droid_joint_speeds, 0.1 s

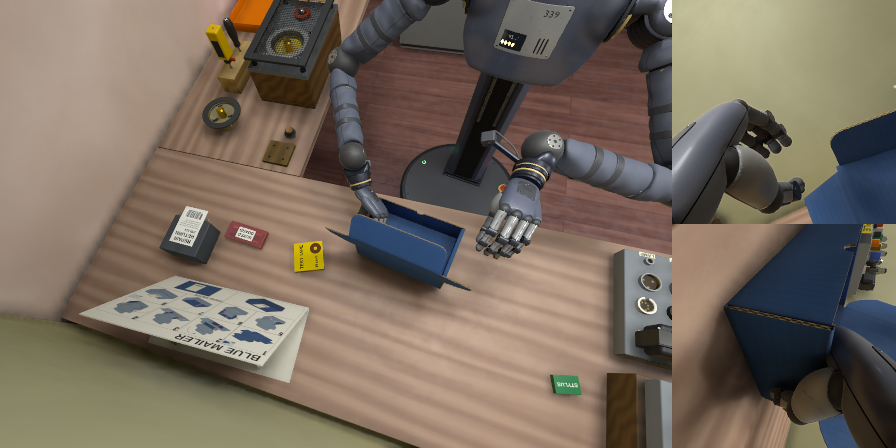R joints 21 44 -39 98 63 -32 -84, 583 -192 35, 76 -4 -64, 2 100 -3, 4, tips 15 38 123, 20 57 125, 4 57 124, -13 56 121, -28 55 109. L joints 51 34 -65 122 -20 -74 81, 593 67 294, 76 -17 -62, -64 -8 -76, 37, tips 15 -21 124, 21 -73 125, 4 -73 125, -12 -73 122, -27 -75 109. Torso joints 724. Base. Camera 885 -24 929, -30 -27 -91, -44 89 -11

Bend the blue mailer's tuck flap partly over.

[0.00, 0.00, 0.00, 0.00, 0.00, 0.00, 0.00, 1.00, 0.000, 0.000, 0.000, 0.000, 0.000, 0.000, 0.000, 0.000, 0.000, 0.000, 0.000, 0.000, 0.000, 0.000, 0.000, 0.00, -0.01, 0.00, 0.02, 0.01, -0.02, -0.01, 0.61, 0.000, 0.000, 0.000, 0.000, 0.000, 0.000, 0.000, 0.000, 0.000, 0.000, 0.000, 0.000, 0.000, 0.000, 0.000, 0.000, 0.000, 0.000, 0.00]
